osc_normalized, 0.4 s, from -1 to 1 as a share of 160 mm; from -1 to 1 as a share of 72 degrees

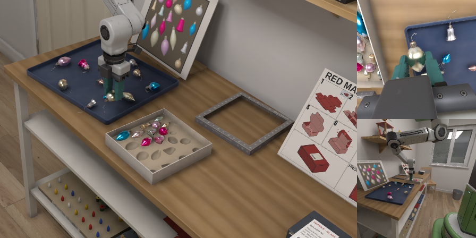R 602 -93 96, 0 0 -100, -18 98 0, 34. Base. Camera -292 -1285 1087, 57 57 -59, 75 -66 9

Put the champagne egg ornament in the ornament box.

[-0.061, -0.208, 0.004, -0.001, 0.001, 0.487, 0.32, 0.000, 0.000, 0.000]
